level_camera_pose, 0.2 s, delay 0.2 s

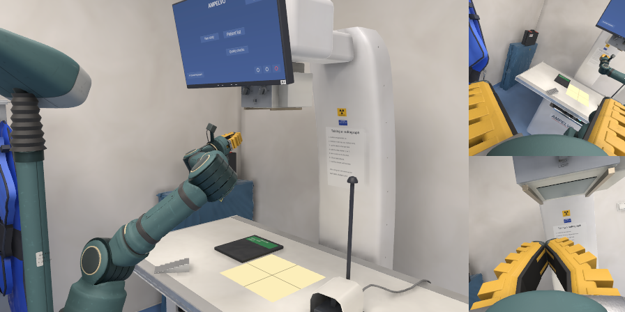R 4 130 1378, 67 -36 65, 70 -1 -72, 0. L -916 101 905, 50 7 87, 85 -24 -47, 87. Camera 689, 0 14 99, 100 0 0
R501532595567464565570499428000 L271525476550507587585476453087

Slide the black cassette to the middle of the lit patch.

R501554608567491574574499433038
